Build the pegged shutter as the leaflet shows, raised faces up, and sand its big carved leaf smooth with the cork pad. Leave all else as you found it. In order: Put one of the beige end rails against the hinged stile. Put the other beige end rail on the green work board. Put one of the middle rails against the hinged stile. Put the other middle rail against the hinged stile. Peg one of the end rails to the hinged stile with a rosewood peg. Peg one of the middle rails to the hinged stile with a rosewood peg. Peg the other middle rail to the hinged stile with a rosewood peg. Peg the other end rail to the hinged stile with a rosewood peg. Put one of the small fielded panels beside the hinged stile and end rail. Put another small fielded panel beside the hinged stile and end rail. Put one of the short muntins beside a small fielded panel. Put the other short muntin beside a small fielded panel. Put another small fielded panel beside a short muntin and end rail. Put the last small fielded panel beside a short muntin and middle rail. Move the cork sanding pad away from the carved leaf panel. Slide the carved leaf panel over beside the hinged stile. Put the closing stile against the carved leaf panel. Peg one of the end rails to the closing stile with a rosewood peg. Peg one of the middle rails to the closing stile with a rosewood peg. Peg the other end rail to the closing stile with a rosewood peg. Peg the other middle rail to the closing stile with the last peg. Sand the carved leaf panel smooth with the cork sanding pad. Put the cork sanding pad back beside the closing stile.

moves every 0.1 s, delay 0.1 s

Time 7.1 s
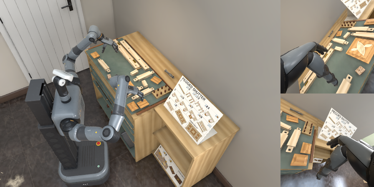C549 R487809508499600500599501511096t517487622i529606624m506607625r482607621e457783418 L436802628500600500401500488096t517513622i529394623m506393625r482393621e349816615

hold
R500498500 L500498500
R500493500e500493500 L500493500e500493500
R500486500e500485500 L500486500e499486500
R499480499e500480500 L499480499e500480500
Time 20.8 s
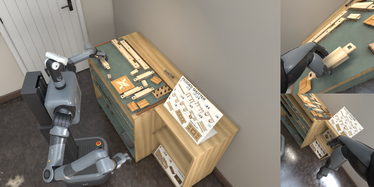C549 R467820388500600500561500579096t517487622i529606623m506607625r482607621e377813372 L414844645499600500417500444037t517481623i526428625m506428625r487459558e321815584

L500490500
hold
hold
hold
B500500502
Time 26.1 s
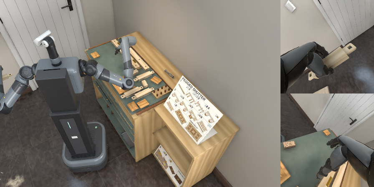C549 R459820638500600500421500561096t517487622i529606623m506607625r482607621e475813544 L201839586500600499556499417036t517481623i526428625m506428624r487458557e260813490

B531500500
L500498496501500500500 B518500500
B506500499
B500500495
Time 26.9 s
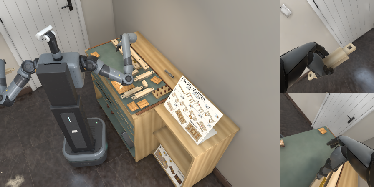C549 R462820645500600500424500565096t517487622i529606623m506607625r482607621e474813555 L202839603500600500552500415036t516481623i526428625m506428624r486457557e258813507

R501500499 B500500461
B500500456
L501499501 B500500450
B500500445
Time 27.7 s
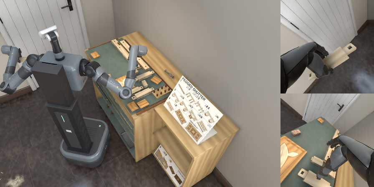C549 R487820608500600500447500585096t517487622i529606623m506607625r482607621e472813521 L228839647500600500524500403036t516481623i526428625m506428624r486457557e251813537

B500500423
B500500420
R500500499 B500500417
B500500415
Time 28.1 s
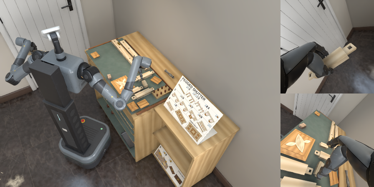C549 R498820577500600500467500594096t517487622i529606623m506607625r482607621e464813496 L255839674500600500501500400036t516481623i526428625m506428624r486457557e252813560

B500500415
B500500414
L501500500 B500500414
B500500413
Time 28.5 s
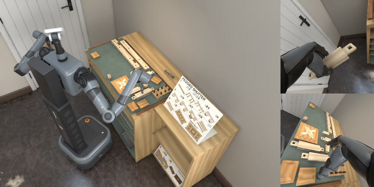C549 R502820539500600500492500600096t517487622i529606623m506607625r482607621e448813470 L291839695500600500476500403036t516481623i526428625m506428624r486457557e259813586

L500499500 B500500414
B500500416
B500500417
B500500420
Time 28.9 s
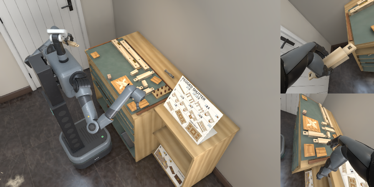C549 R496820503500600500518500598096t517487622i529606623m506607625r482607621e426813449 L331839707500600500452500412036t516481623i526428625m506428624r486457557e273813609

B500500422
B500500426
B500500429
B500500433
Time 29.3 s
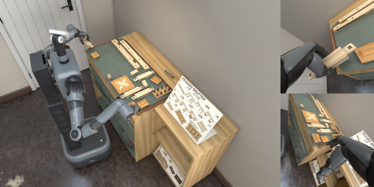C549 R483820472500600500540500592096t517487622i529606623m506607625r482607621e402813436 L369839709500600500434500425036t516481623i526428625m506428624r486457557e290813627

B500500439
B500500443
L499500500 B500500449
R501500501 B500500455
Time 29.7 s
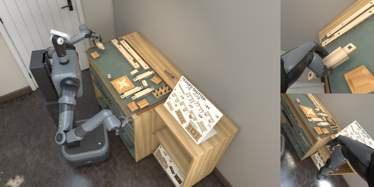C549 R467820450500600500556500583096t517487622i529606623m506607625r482607621e381813429 L398839704500600500421500439036t516481623i526428625m506428624r486457557e307813638

B500500461
B500500467
B500500473
L499499501 B500500479
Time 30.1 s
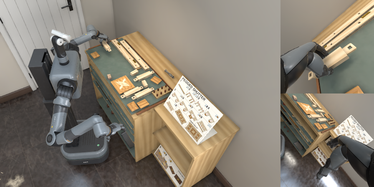C549 R456820439500600500565500576096t517487622i529606623m506607625r482607621e367813427 L416839698500600500415500448036t516481623i526428625m506428624r486457557e319813643

B500500486
R501500501 L499500500 B500500493
L499500500
hold
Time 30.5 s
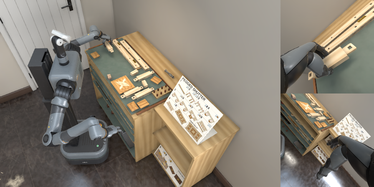C549 R453820435500600500567500574096t517487622i529606623m506607625r482607621e361813427 L421839696500600500413500451036t516481623i526428625m506428624r486457557e323813644

hold
hold
L497500503500507500500
L495501506500515500500
L494502508500518500500
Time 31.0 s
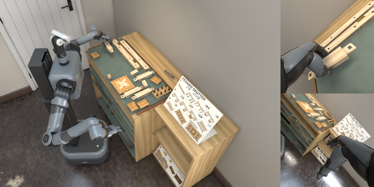C549 R453820435500600500567500574096t517487622i529606623m506607625r482607621e361813427 L420839696500600500411500455036t516481623i526428625m506428624r486457557e323813644

L494502509500518500500
L494501508500518500500
L494501508500518500500
L494501508500518500500
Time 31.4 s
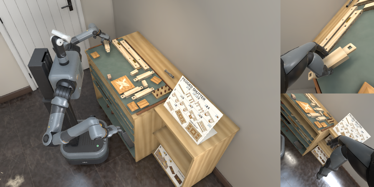C549 R453820435500600500567500574096t517487622i529606623m506607625r482607621e361813427 L418840700500600500402500480036t516481623i526428625m506428624r486457557e323810647

L494501508500517500500
L494501508500518500500
L494501508500518500500
L494501507500518500500
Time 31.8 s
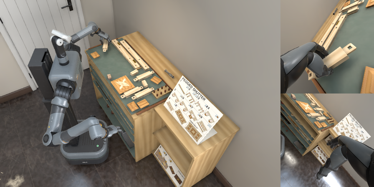C549 R453820435500600500567500574096t517487622i529606623m506607625r482607621e361813427 L415840703500600500400500507036t516481623i526428625m506428624r486457557e326809650

L494501507500518500500
L494501508500517500500
L494501508500517500500
L494502508500518501500
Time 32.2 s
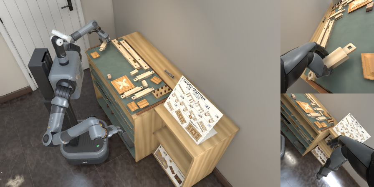C549 R453820435500600500567500574096t517487622i529606623m506607625r482607621e361813427 L412841706500600500406500533036t516481623i526428625m506428624r486457557e331807655

L494502508500518501500
L494501508500517500500
L494501508500518500500
L494502508500518501500
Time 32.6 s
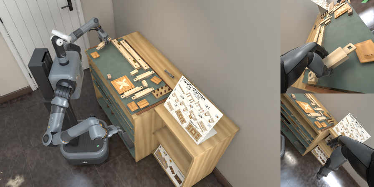C549 R453820435500600500567500574096t517487622i529606623m506607625r482607621e361813427 L410842710500600500418500557036t516481623i526428625m506428624r486457557e336805660

L494502508501518501500e514489511
L494502508501517500500e513488510
L493503508500516500500e512485510
L495511506500513500500e510487508
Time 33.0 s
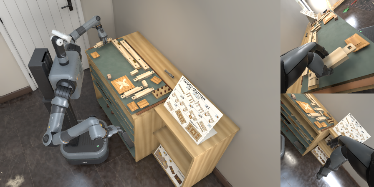C549 R453820435500600500567500574096t517487622i529606623m506607625r482607621e361813427 L407843713500600501436500577036t516481623i526428625m506428624r486457557e343801664

L496517504500509501500e508493505
L498512502
L500503500501501500500
L500500499
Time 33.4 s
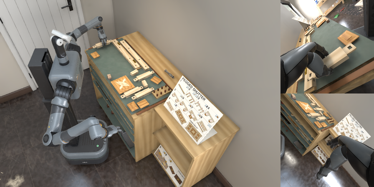C549 R453820436500600500567500574096t517487622i529606623m506607625r482607621e361813427 L405848715500600500448500585036t516481623i526428625m506428624r486457557e346797667

L499499500500500500500
L500499500
R500500500
hold
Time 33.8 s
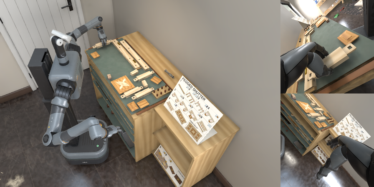C549 R453820435500600500567500574096t517487622i529606623m506607625r482607621e361813427 L405848715500600500448500585036t516481623i526428625m506428624r486457557e346797667

hold
L499512499499500500500
L499522499498500499500
L500520500
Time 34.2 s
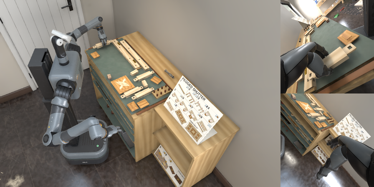C549 R453820435500600500567500574096t517487622i529606623m506607625r482607621e361813427 L405850715500600500448500585036t516481623i526428625m506428624r486457557e346798667

L501512501
L502505501
L504501502
L506500503t503474494m500515494
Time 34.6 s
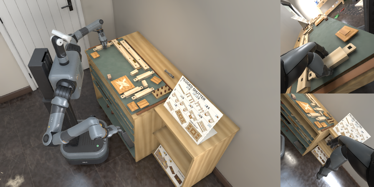C549 R453820435500600500567500574096t517487622i529606623m506607625r482607621e361813427 L406856715501600498448502585036t516481623i526428625m506428624r486457557e348801666

L508500505
L511500507
L514500509
R500500500 L516501509
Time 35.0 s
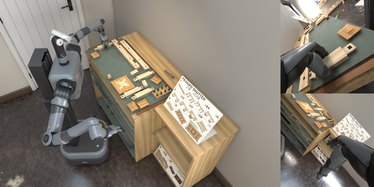C549 R453820435500600500567500574096t517487622i529606623m506607625r482607621e361813427 L409856717501600498448502585036t516481623i526428624m506428624r486457557e353800668

L515500509
L509500506
hold
hold
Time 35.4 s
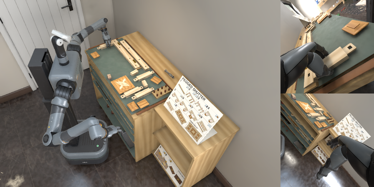C549 R453820435500600500567500574096t517487622i529606623m506607625r482607621e361813427 L414856720500600498448502585036t517481624i526428624m506428624r486457557e361799670

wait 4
Lt501486498i500506499m500508498
Lt500501500i500501500m500501500
Li500499500m500499500
L501501501t500501500i500498500m500498500
Lt500501500i500498500m500498500
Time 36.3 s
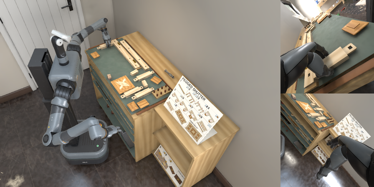C549 R452820435500600500567500574096t517487622i529606623m506607625r482607621e361813427 L414856720501600499448502586040t517483624i526427625m506427624r486457557e361799670

Lt500502500i500497500m500498500
R500500500 Lt500506500i501493500m500492500r500501504
Lt500505500m500493500r500501505
L499500500t500503500r500501505
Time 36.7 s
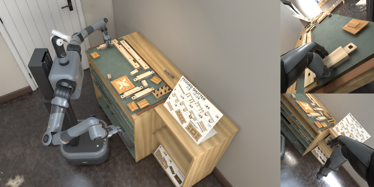C549 R453820435500600500567500574096t517487622i529606623m506607625r482607621e361813427 L415856721501600499448502585046t517486624i526423625m506423625r486457558e361800670

Lr500501505
Lt500499500r500501504
Lr500501504
hold
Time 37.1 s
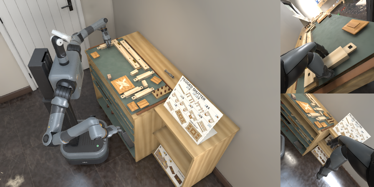C549 R453820435500600500567500574096t517487622i529606623m506607625r482607621e361813427 L414857721501600499448502585054t517489624i527419625m506418625r487459564e361800670

hold
L500490499
L500473499
L506465492
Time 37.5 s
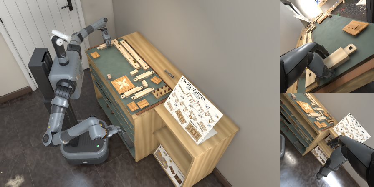C549 R453820436500600500567500574096t517487622i529606623m506607625r482607621e361813427 L414853721501600499448502585053t517488624i527419625m506418625r487459567e360799670

L517469479e487491500
L527480467
L533491460
R500500500 L534498458
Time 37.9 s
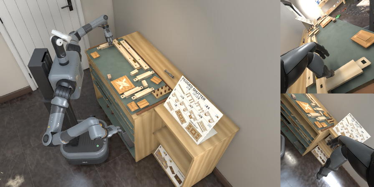C549 R453820435500600500567500574096t517487622i529606623m506607625r482607621e361813427 L423842711501600499448501585053t517488624i527419625m506418625r487459567e355796670

L534501458500500500500
L534501458
L534501457e505503500
L535500457e508501501
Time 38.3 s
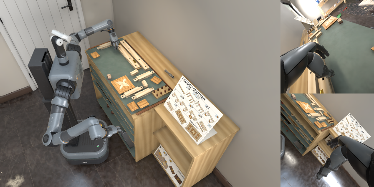C549 R452820435500600500567500574096t517487622i529606623m506607625r482607621e361813427 L438842693500600500448500585053t517488624i527419625m506418625r487459567e355799668

R501500500 L534500458e511501502
L535500458
L535501458
L535500457
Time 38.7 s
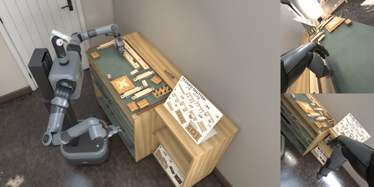C549 R453820435500600500567500574096t517487622i529606623m506607625r482607621e362813427 L453842674500600500448500586053t517488624i527419625m506418625r487459567e359799669

R499500500 L535500457
L536500457
L535500458
L535500458
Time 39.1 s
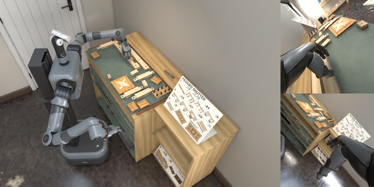C549 R452820435500600500567500574096t517487622i529606623m506607625r482607621e361813427 L468842656500600499448500586053t517488624i527419625m506418625r487459567e369800670

L535500458
L535500458
L535500459
L536501458
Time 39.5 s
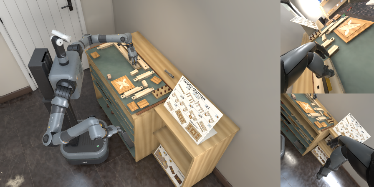C549 R452820435500600500567500574096t517487622i529606623m506607625r482607621e361813427 L483842638500600499448500586053t517488624i527419625m506418625r487459567e384802669

L536500458501499499500
L536500457
L535500457
L532502462
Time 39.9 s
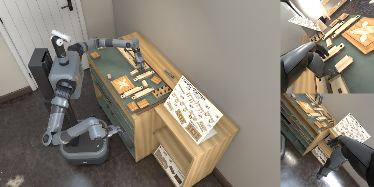C549 R453820435500600500567500574096t517487622i529606623m506607625r482607621e361813427 L498842620500600500448500585053t517488624i527419625m506418625r487459567e401806662

L526504469
R500500500 L517505480
hold
hold
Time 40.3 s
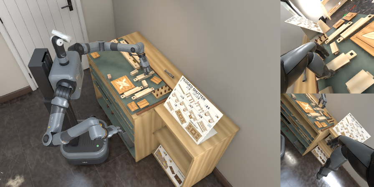C549 R453820435500600500567500574096t517487622i529606623m506607625r482607621e361813427 L508844608500600501448499585053t517488624i527419625m506418625r487459567e413809654

R500499501 L500500501500500500500
hold
hold
hold
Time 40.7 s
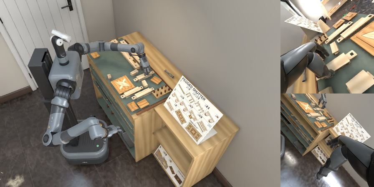C549 R453820435500600500567500574096t517487622i529606623m506607625r482607621e361813427 L508844608500600501448499585053t517488624i527419625m506418625r487459567e413809654

R499500500 L500499500
hold
hold
hold
L502512500
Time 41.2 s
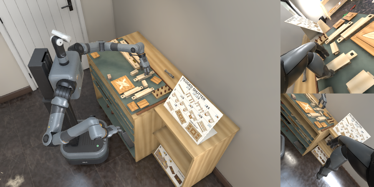C549 R453820435500600500567500574096t517487622i529606623m506607625r482607621e361813427 L508844608500600501448499585053t517488624i527419625m506418625r487459567e413809654

L503523500499500500500
L502525500
L500520500
L499515500
